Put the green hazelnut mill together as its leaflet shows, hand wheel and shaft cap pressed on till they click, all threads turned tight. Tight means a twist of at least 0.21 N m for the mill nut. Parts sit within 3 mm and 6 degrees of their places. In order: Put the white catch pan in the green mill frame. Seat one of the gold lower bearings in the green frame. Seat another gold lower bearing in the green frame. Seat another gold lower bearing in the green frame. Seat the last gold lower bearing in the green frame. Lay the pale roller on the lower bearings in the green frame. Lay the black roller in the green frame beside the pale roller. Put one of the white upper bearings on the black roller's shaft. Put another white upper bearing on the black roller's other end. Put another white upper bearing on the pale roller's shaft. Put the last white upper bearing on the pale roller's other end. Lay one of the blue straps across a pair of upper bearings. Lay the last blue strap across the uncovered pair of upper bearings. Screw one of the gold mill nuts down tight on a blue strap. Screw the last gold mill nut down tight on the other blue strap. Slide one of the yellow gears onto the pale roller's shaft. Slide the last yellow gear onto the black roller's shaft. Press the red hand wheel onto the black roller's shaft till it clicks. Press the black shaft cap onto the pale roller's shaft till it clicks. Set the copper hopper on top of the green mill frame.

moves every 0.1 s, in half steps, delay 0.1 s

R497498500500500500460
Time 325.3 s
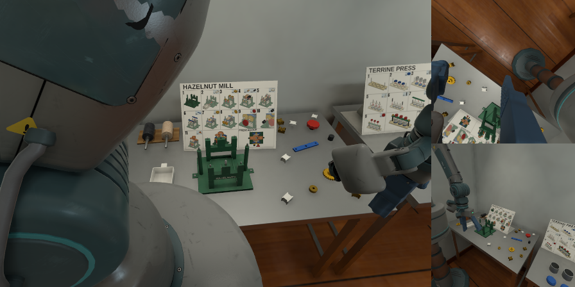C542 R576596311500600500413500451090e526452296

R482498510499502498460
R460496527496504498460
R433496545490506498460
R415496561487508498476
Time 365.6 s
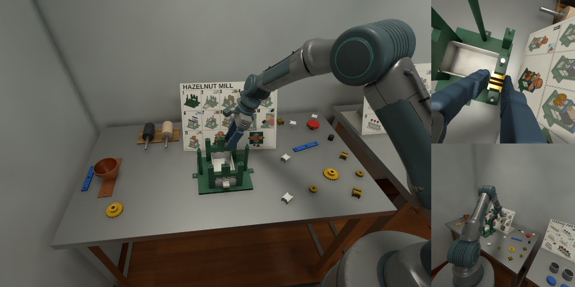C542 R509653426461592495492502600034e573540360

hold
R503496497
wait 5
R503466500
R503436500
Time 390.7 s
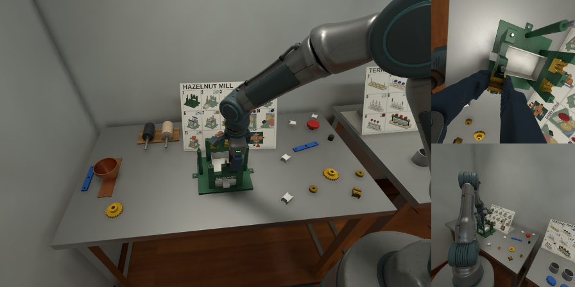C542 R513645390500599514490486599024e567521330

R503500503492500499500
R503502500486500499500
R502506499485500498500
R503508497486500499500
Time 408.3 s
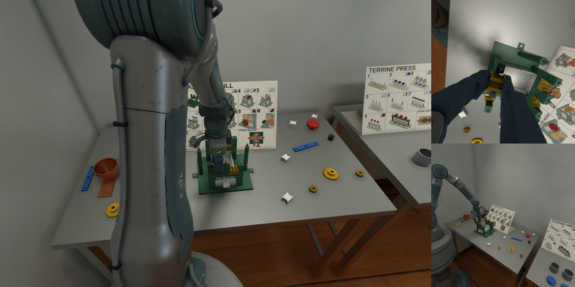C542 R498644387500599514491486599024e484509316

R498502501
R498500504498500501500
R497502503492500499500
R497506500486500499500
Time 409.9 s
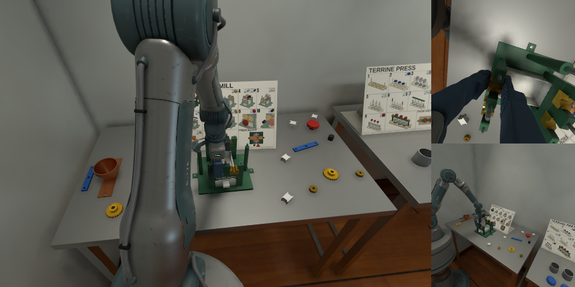C542 R498655388502600500490500600024e486515329

hold
hold
R497500497500500500510
hold
hold
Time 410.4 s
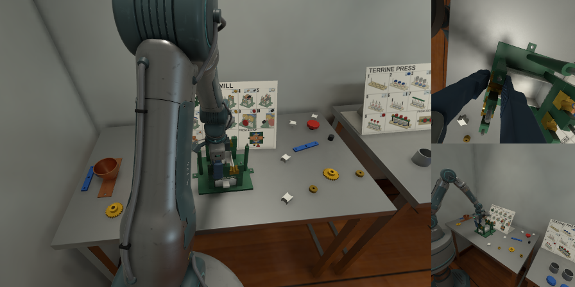C542 R498655388501600501490500600033e486516329

R499498498
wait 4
R502498499
hold
hold
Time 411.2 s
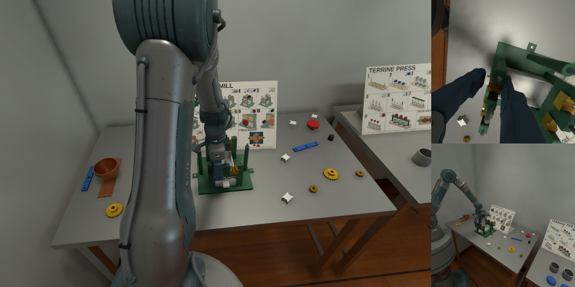C542 R498655388501600500490500600035e486516330

hold
R499468498
R498438501
R494412505500498500500
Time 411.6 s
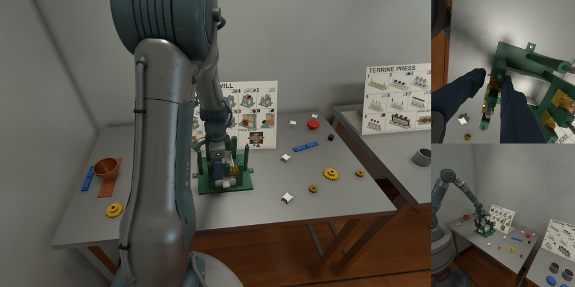C542 R498651388501600500491500600035e486515328

R486410512500492500500
R467432535500478500500
R447460558500466500500
R431486576498456501500
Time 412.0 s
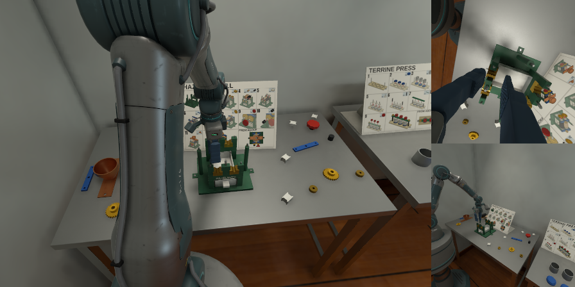C542 R494636393502600501480499598035e482510320

R427496580498452501500
R425502582500450500500
R425504582501450502500
R425506582501450502500
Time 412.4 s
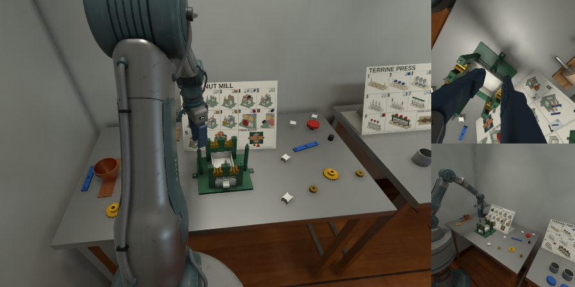C542 R479635410502600500448501585035e477516330

R427506583501450502500
R427506583501450502500
R428506582500450503500
R427506580500452503500
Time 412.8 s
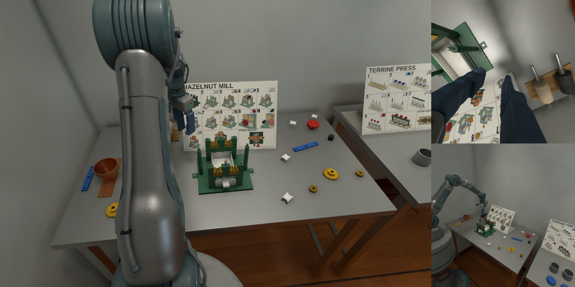C542 R461637430501600499418502557035e469528346

R425506582503452503500
R427512580503452503500
R431520579501452502500
R434536574501454502500
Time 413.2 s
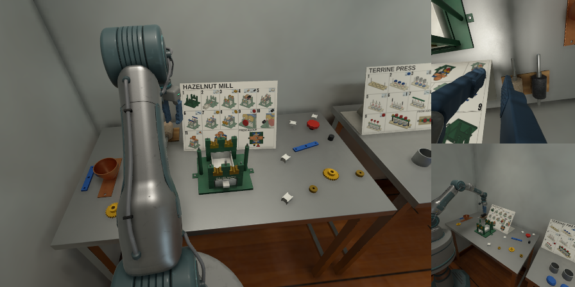C542 R446640447501600499403501526035e461543359

R439550570501458502500
R447564560501464502500
R456570552501470502500
R466558538503476503500
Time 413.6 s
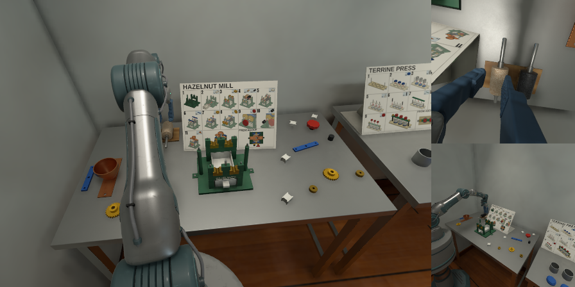C542 R434653461501600499400501498035e454566370

R477540525503484503500
R489518512501492502500
R497508503
hold
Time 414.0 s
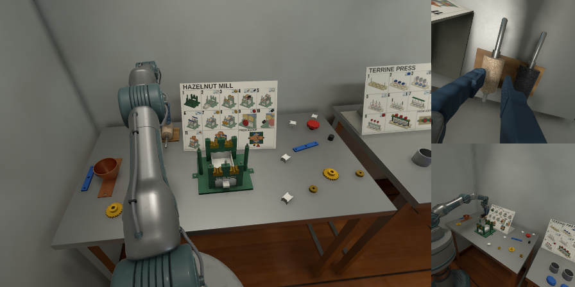C542 R430658464500600499400500490035e452576373

hold
hold
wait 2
R503498495
hold
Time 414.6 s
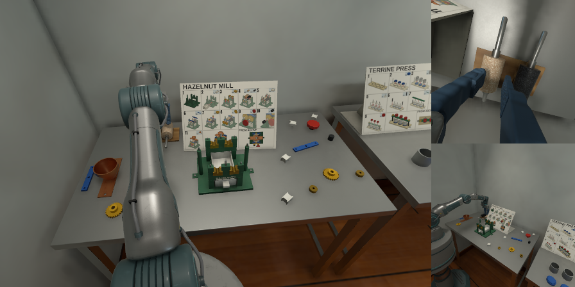C542 R431659465500600499400500491035e452577373

R503496495
hold
hold
hold
R503498497500500500529
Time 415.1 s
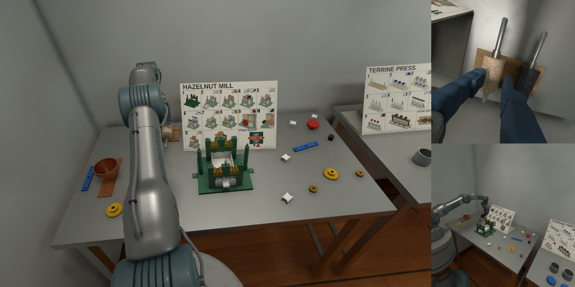C542 R431659464500600500400500491035e452576373

hold
hold
hold
hold
